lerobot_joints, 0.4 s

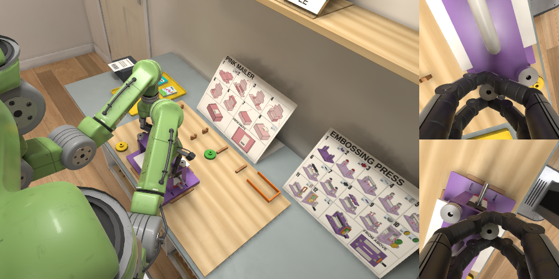R joints -44 -9 70 53 117 151 -44, 391 105 153, 0 0 -100, -90 -45 0, 0, tips 19 -4 145, 18 5 145, -18 5 146, -18 -3 144. L joints 15 -28 84 58 61 -150 24, 445 295 153, 0 0 -100, -92 39 0, 0, tips 19 -1 143, 18 -6 147, -18 -4 146, -18 4 144. Torso joints 744. Base. Camera 116 -341 895, 47 47 -74, 77 -63 9
{"right_j1.pos": -44.4, "right_j2.pos": -9.2, "right_j3.pos": 70.2, "right_j4.pos": 53.0, "right_j5.pos": 117.5, "right_j6.pos": 150.6, "right_j7.pos": -44.4, "right_grip.pos": 0, "right_thumb_x.pos": 18.6, "right_thumb_y.pos": -3.5, "right_thumb_z.pos": 145.0, "right_index_x.pos": 18.4, "right_index_y.pos": 5.3, "right_index_z.pos": 145.4, "right_middle_x.pos": -18.4, "right_middle_y.pos": 4.6, "right_middle_z.pos": 145.7, "right_ring_x.pos": -18.4, "right_ring_y.pos": -3.0, "right_ring_z.pos": 144.1, "left_j1.pos": 14.7, "left_j2.pos": -27.8, "left_j3.pos": 83.6, "left_j4.pos": 57.6, "left_j5.pos": 61.3, "left_j6.pos": -149.5, "left_j7.pos": 23.5, "left_grip.pos": 0, "left_thumb_x.pos": 19.5, "left_thumb_y.pos": -0.8, "left_thumb_z.pos": 142.7, "left_index_x.pos": 18.4, "left_index_y.pos": -5.7, "left_index_z.pos": 147.0, "left_middle_x.pos": -18.4, "left_middle_y.pos": -3.6, "left_middle_z.pos": 146.1, "left_ring_x.pos": -18.4, "left_ring_y.pos": 4.0, "left_ring_z.pos": 144.1, "t1.pos": 743.9, "forward.pos": 0.0, "left.pos": 0.0, "turn_left.pos": 0.0}

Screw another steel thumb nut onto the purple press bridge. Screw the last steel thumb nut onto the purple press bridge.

{"right_j1.pos": -44.5, "right_j2.pos": -8.8, "right_j3.pos": 69.7, "right_j4.pos": 53.3, "right_j5.pos": 116.3, "right_j6.pos": 151.9, "right_j7.pos": 3.3, "right_grip.pos": 0, "right_thumb_x.pos": 17.9, "right_thumb_y.pos": 27.3, "right_thumb_z.pos": 122.1, "right_index_x.pos": 18.4, "right_index_y.pos": -37.5, "right_index_z.pos": 108.6, "right_middle_x.pos": -18.4, "right_middle_y.pos": -38.3, "right_middle_z.pos": 108.5, "right_ring_x.pos": -18.4, "right_ring_y.pos": 37.4, "right_ring_z.pos": 110.0, "left_j1.pos": 14.6, "left_j2.pos": -27.4, "left_j3.pos": 83.3, "left_j4.pos": 58.0, "left_j5.pos": 62.3, "left_j6.pos": -150.5, "left_j7.pos": -26.6, "left_grip.pos": 0, "left_thumb_x.pos": 18.4, "left_thumb_y.pos": -27.3, "left_thumb_z.pos": 123.1, "left_index_x.pos": 18.4, "left_index_y.pos": 39.9, "left_index_z.pos": 107.5, "left_middle_x.pos": -18.4, "left_middle_y.pos": 40.1, "left_middle_z.pos": 107.2, "left_ring_x.pos": -18.4, "left_ring_y.pos": -36.9, "left_ring_z.pos": 110.3, "t1.pos": 742.2, "forward.pos": 0.0, "left.pos": -0.1, "turn_left.pos": 0.0}
